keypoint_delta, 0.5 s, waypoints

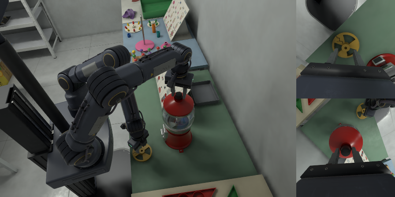R 70 671 595, 0 100 0, -93 0 37, 40. L -140 982 504, 0 100 -1, 63 0 78, 48. Base. Camera 1050, -8 75 65, 99 10 0

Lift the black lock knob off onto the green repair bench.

R499501501454499462548499536 L500500500 B500500500
